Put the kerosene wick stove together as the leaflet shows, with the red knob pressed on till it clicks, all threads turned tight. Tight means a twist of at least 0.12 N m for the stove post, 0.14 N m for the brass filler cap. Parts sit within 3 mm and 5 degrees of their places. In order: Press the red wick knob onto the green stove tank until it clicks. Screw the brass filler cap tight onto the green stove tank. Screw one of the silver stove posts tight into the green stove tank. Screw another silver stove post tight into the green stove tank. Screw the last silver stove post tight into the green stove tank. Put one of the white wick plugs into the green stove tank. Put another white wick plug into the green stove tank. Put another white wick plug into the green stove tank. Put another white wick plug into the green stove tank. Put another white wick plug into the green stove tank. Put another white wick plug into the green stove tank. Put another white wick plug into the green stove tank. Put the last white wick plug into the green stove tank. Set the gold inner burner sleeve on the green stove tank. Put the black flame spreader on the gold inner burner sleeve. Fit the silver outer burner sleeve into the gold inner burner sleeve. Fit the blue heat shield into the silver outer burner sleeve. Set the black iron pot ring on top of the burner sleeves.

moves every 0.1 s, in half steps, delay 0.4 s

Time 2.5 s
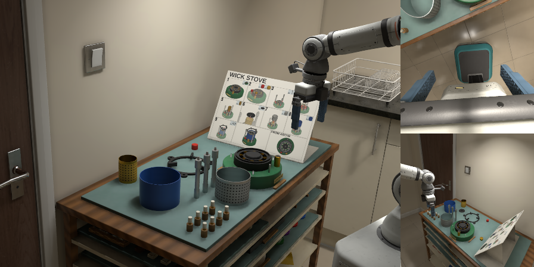C521 R584634617500600500578500563110e651551556

hold
B504500505
B513500518
B524501538
R494502502 B534501557
B541502572
R499500498 B543503582
B541503584
B535504577
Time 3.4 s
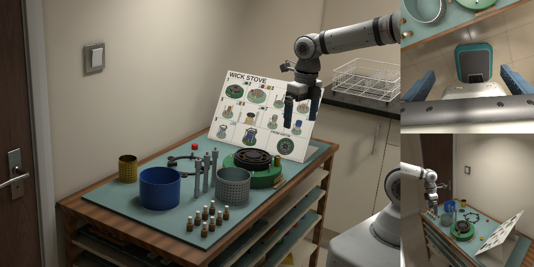C521 R576634619500600500575500566110e647551560

B527505560
B514506535
hold
R507498499
hold
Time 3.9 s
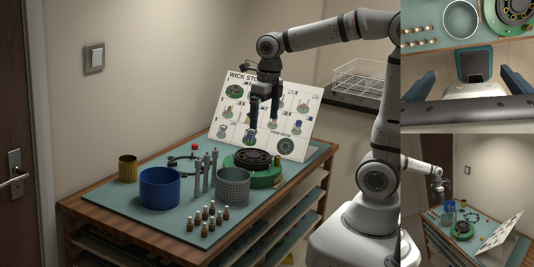C521 R549634615500600500559500581110e631551573

hold
hold
hold
hold
hold
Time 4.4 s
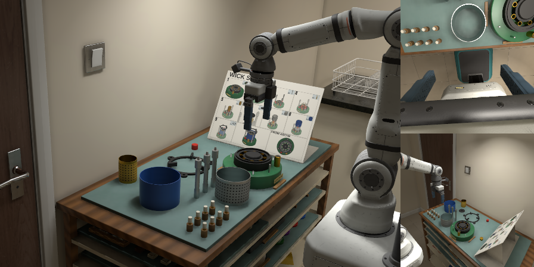C521 R545634614500600500556500583110e628551575

hold
R500500503500500500460 B500500500
R496502517500500500460
R490508534500502500460
R484524560501504502460
R478540580501504502460
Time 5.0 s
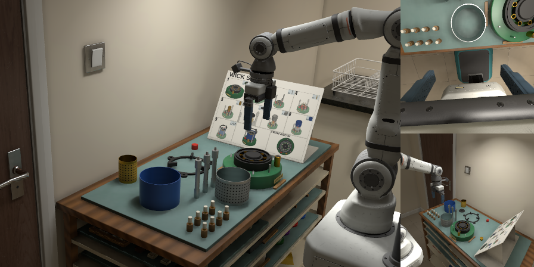C521 R546634614500600500556500583110e628551575

R476550587501504502461
R476552587503506503500
R476552587503506503500
R474552588504506502500
R471552588504508502500
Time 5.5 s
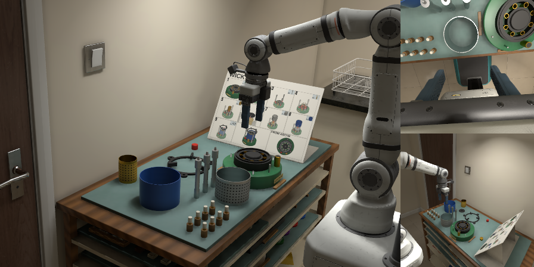C521 R542639626499600500558501582072e619551580

R470550587503508503500
R469548588503508503500
R466546590504508502500
R463546587505508503500
R463544587504508505500
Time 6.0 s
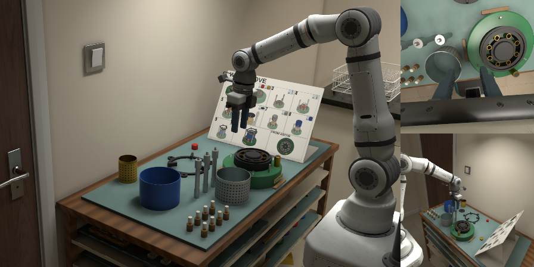C521 R535653650498600501563500578042e603555595

R461542589503508503500
R459542588504508502500
R457542587505508503500
R457540587504508505500
R457538590503508503500
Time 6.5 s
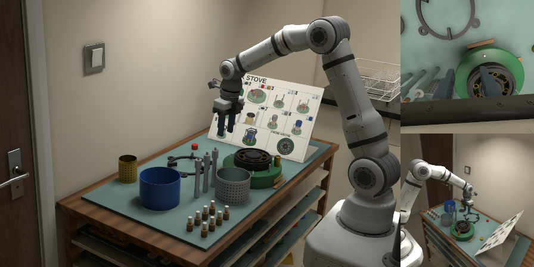C521 R526667674495600504568500573042e588566613

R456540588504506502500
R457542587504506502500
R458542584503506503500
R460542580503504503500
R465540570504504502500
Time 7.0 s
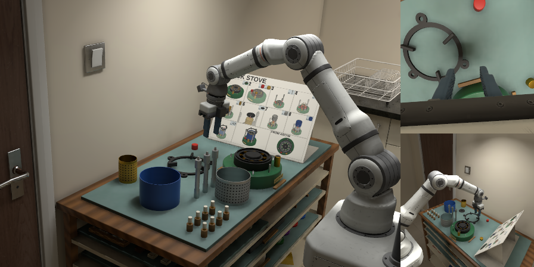C521 R514678698494600506574500568042e576583631

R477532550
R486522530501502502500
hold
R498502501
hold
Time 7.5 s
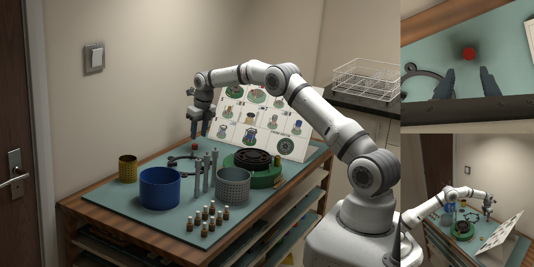C521 R503690720493599509577500564042e567609646

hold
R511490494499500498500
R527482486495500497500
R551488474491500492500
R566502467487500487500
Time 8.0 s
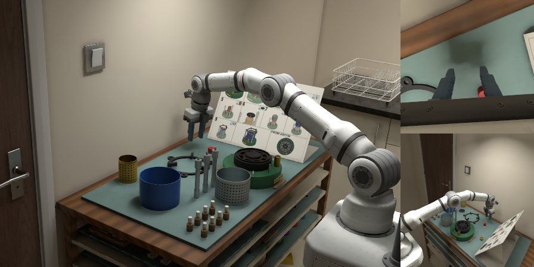C521 R502693724492599509577500563042e565616648

R552512475490500490500
R528516487493500495500
R511512494
R503506497
hold
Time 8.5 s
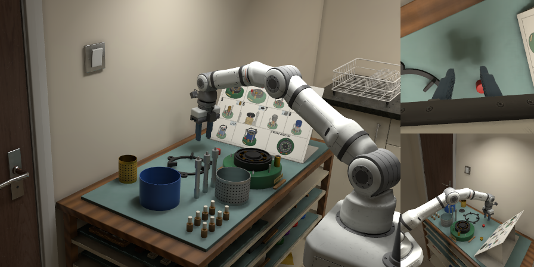C521 R511691719498600503577500563042e569608647

hold
R506490498
R515480493
R533484486
R546498480
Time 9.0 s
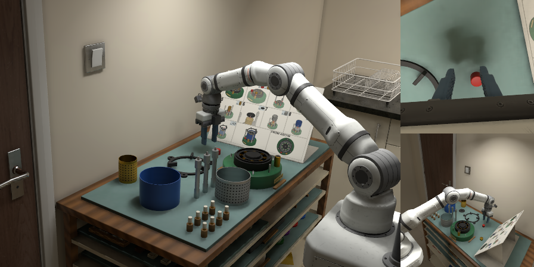C521 R515694717500600500577500563042e570607647

R536508484
R518514493
R506512498
hold
hold
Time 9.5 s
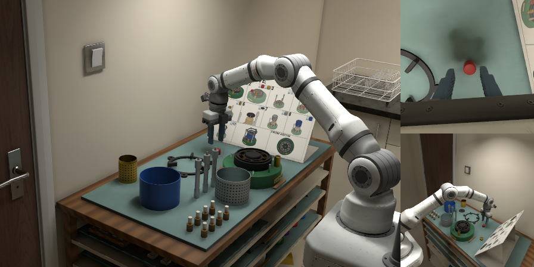C521 R523692714500600500577500563042e574599645

hold
R498508501
R497520500500498500500
R499530498
R500536500500498500500
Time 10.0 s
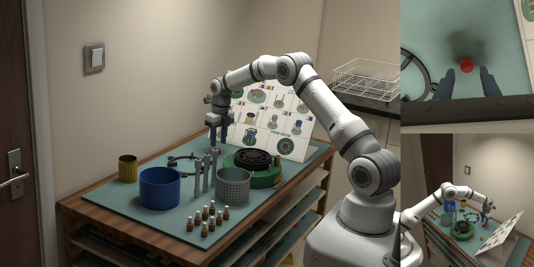C521 R524694714500600500577500563042e575598644

R500530500
R500520500500500500470
R500508500500502500500
R500502500500504500500
hold
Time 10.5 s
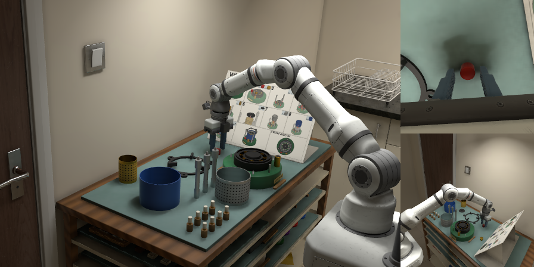C521 R524701714500600500576500565042e574600646

hold
hold
hold
R502480499
R503458497
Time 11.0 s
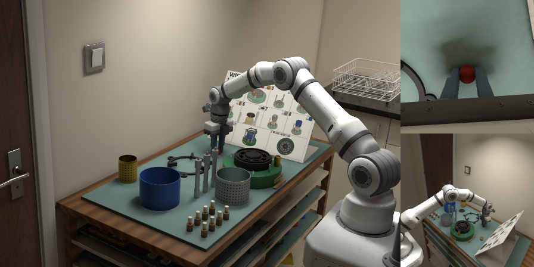C521 R523702714500600500578500563025e574602646

R505430493
R510412484
R519410466
R528424449
R540450429
R549472418
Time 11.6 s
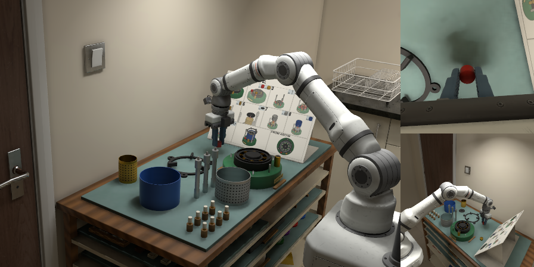C521 R524691713500600500578500563025e575597644

R555484413
R557488412
R557490412
R557490412
R558490413
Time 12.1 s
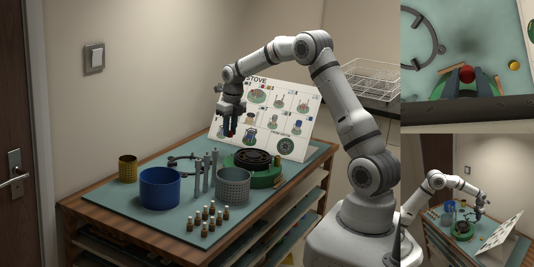C521 R534676696500600501578500563025e584577630

R557492415
R557498415
R558504416
R555514421
R546526433
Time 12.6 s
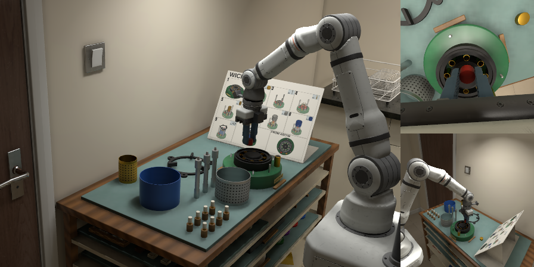C521 R550674672500600501578500563025e597562613

R528530459
R512526483
R503516495500498500500
hold
hold
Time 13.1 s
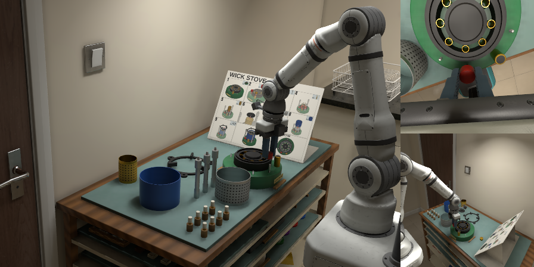C521 R564677651500600501578500563025e608555598

hold
R498500501
R498502501
R500504503
R500508503
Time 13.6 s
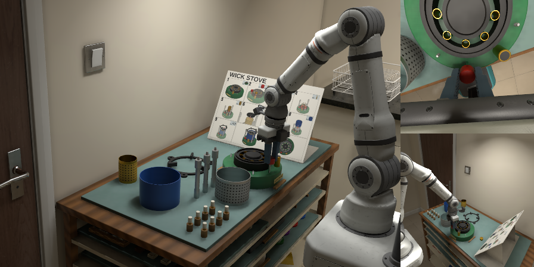C521 R565680650500600501577500564025e607555599

R498508501
R500508500
R502508499
R500510500
R500510500
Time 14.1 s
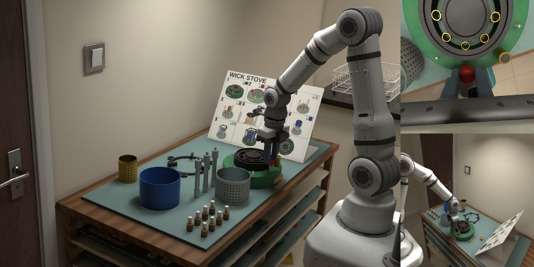C521 R565682650500600500577500564025e607555600

R500508500
R500508500
hold
hold
hold
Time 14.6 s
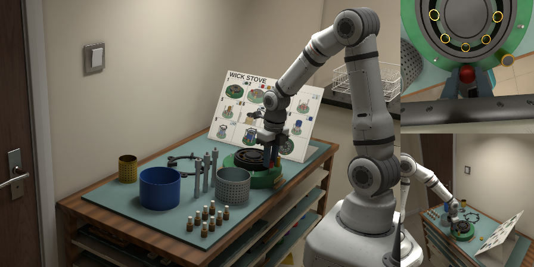C521 R565684650500600501577500564025e605556601

R500508500
R500512500
R502516499
R502520499
R502522499
R500522500
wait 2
R502514499497500500510
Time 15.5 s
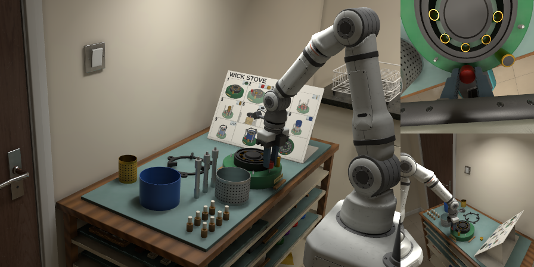C521 R565684650500600501577500564025e605556602

R502506499
R502504499
hold
hold
hold
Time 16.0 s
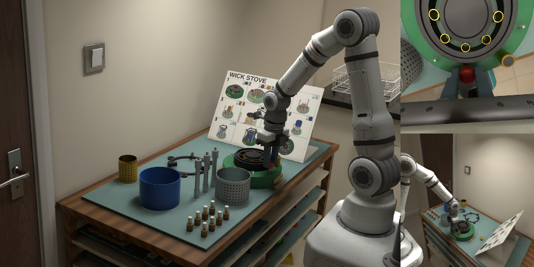C521 R565684650500600500577500564026e605556602

hold
hold
R500482500
R500462503500498500508
R501454523500488500500
R500458547500476500500
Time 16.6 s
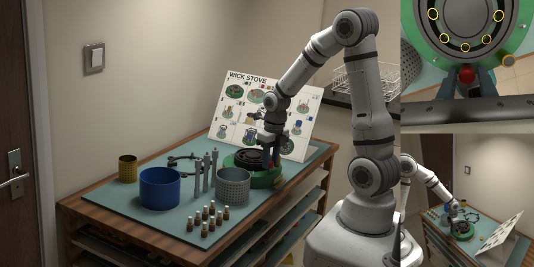C521 R565685650500600500577500564035e605556602

R497474578500460500500
R497490601502444499500
R498500611502432499500
R499506609500426500500
R498514608500422500500
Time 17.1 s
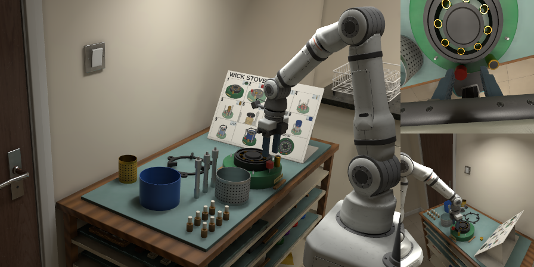C521 R565675657500600500568501573043e608555600

R498520608502420499500
R498530605502424499500
R499538599501428502500
R499554584501438502500
R498564564502452499500
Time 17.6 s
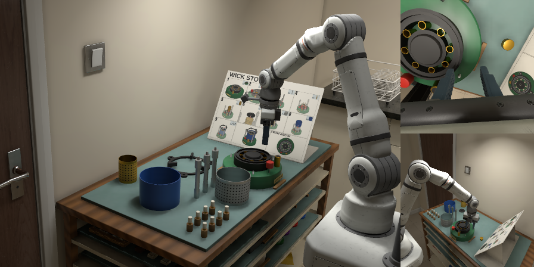C521 R564677687500600499507501600043e602563618

R498556535502468499500
R499540514501482502500
R501518502
hold
R500500500
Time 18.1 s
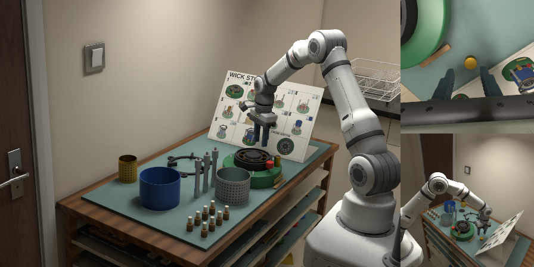C521 R564690709501600499453501588043e597578638

hold
R500502500
R499508498500498500500
R499516498
R500526500
R500530500500498500500
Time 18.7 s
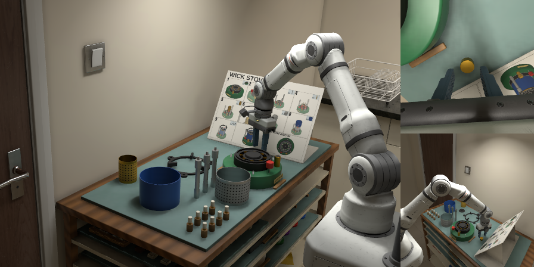C521 R564694710500600500448500586043e596581641

R500526500
R500516500
hold
R500502500500502500476
hold
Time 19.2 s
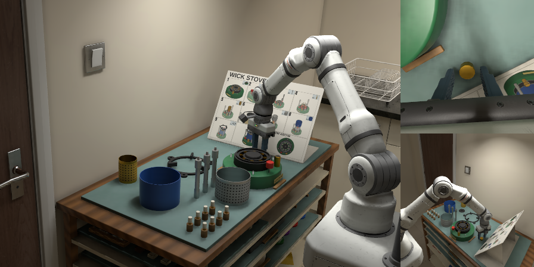C521 R564700710500600500447500585043e595583643

R500500500500504500500
hold
hold
hold
hold
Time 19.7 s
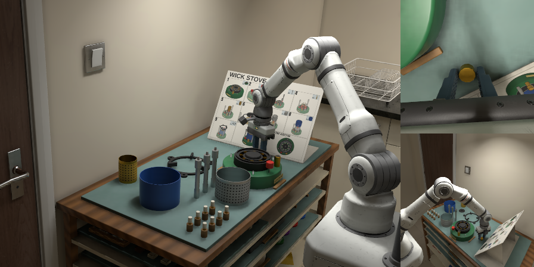C521 R564702710500600500448500585028e595584644

R499478498
R499454496500502500500
R497428490500506500500
R495414478500510500500
R496426454500512500500
R500448430500512500500
R511466413500512500500
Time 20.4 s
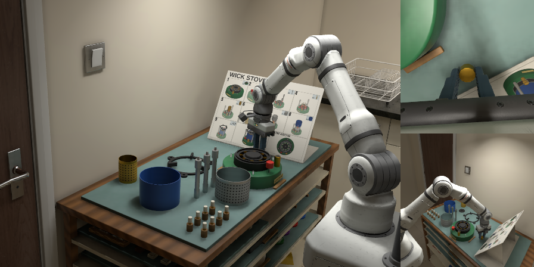C521 R563697710500600500449500586027e595582642

R522476401499514498500
R529480396499514498500
R533484398500514500500
R532490404498512501500
R529494412497508500500
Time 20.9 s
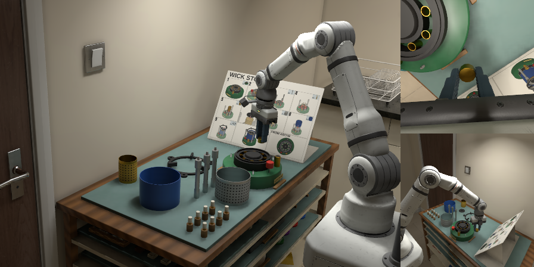C521 R564680696500600500459499591027e600568627

R520502437499506498500
R512508464
R506508485
hold
hold
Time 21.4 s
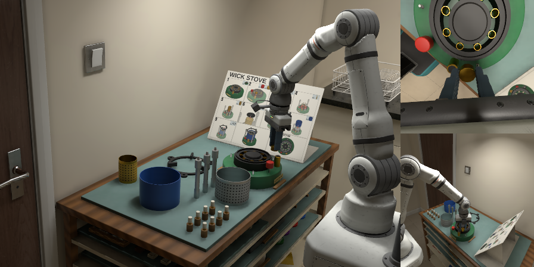C521 R572676669500600500469500595027e608557607

hold
R500502500
R498506501
R500508503
R500508503
R500508500
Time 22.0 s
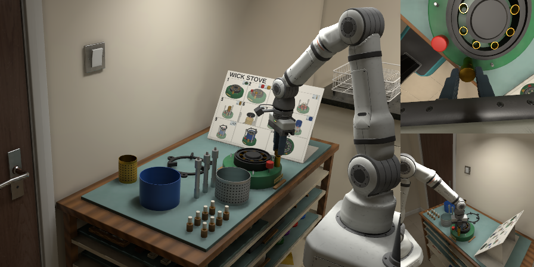C521 R574678664500600500471500596027e609556604

R499510498
R500510500
R500510500
R500500500
hold
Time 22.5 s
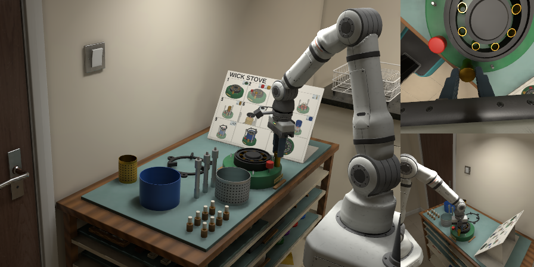C521 R574680664500600500471500596027e608557606

hold
hold
hold
hold
R500500500500548500504
R500500500501594502500
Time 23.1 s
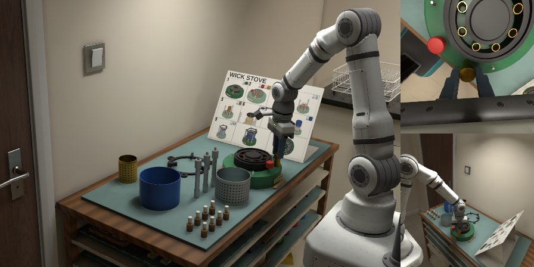C521 R574681664500600500471500596027e608557606

R500500500501610502500
R500500500500612500500
R500500500500612500500
R500500500500612500500
R500500500500612500500
R499500498501612502500
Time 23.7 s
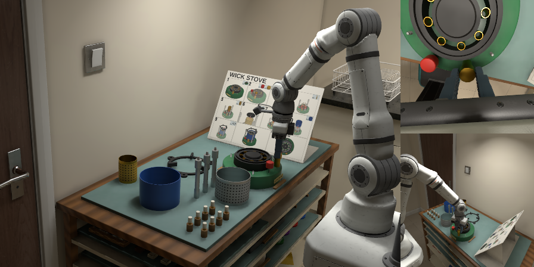C521 R574681664500600500536500593027e608557606

R499500498501614502500
R499500498500614500500
R499500498498612501500
R499500498501612502500
R499500498500612500500
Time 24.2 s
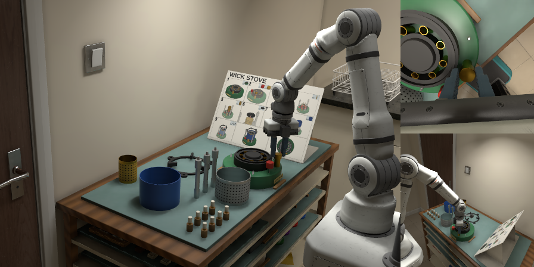C521 R574681664500600500599500514027e608557606

R499500498500612503500
R499500498501612502500
R497500500500612500500
R497500500501612502500
R497500500501612502500
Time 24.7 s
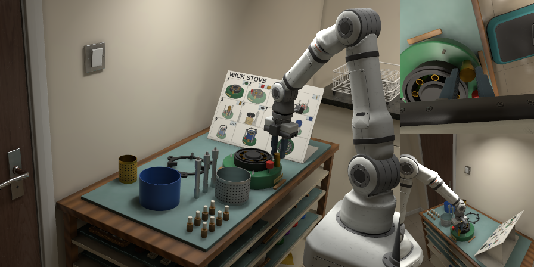C521 R574681664501600500561500420027e608557606

R497500500501612502500
R497500500501606502500
R497500500501566502500
R498500501500524500500
hold
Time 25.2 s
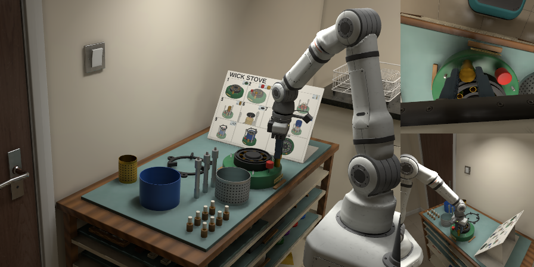C521 R574681664500600500460500408027e608557607

hold
R498500501500450500510
R498500501500400500507
R498500501500382500500
R499500498500380500500
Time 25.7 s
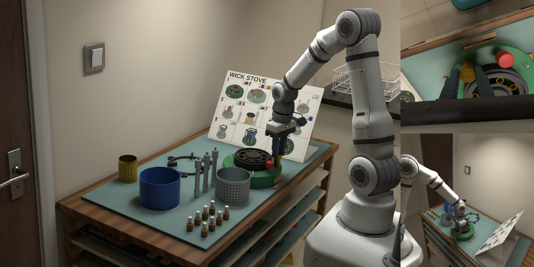C521 R574681664500600500427500431027e608557607

R500500500500380500500
R500500500500382500500
R500500500500382500500
R502498499500382500500
R502498499500382500500
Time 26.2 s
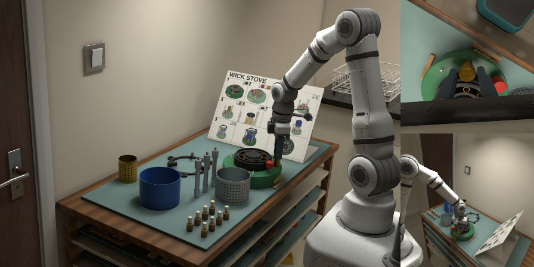C521 R574681664500600500511500401034e608557607

R500500500499382498500
R498500501499382498500
R500500500500382500500
R502500499500382500500
R500500500500382500500
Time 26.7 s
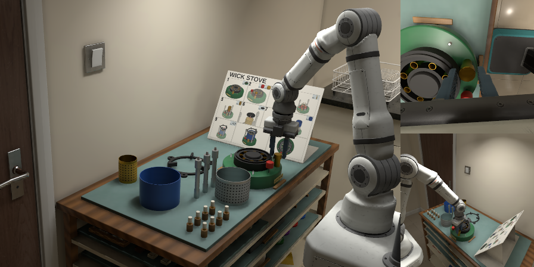C521 R574681664500600500594500466034e608557606

R498500501500382500500
R500500500500382500500
R502498499502382499500
R502500499502382499500
R500500500499382498500
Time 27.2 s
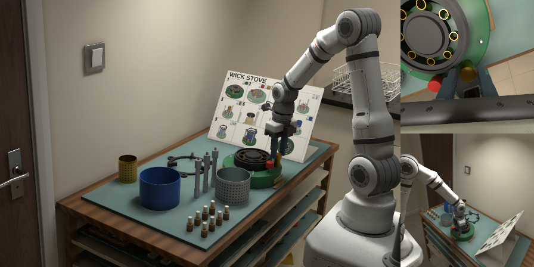C521 R573681664500600500572500570034e608557606

R500500500499382498500
R500500500500382500500
R500500500500382500500
R500498500500382500500
R500500500500398500488
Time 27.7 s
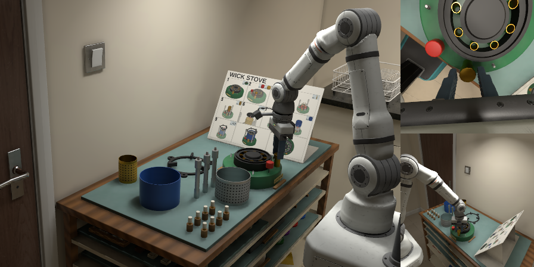C521 R574681664500600500469500595034e608557606

R500500500500482500500
R500500500500570500500
R500500500500610500500
R500500500500618500500
R500500500500618500500
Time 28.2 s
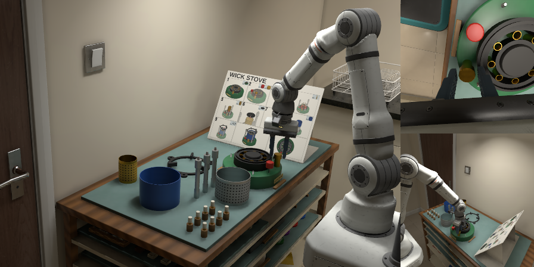C521 R574681664500600500404500528033e608557606

R500500500500618500494
R500500500501618502500
R500500500501618502500
R500500500500618500500
R500500500500618500500
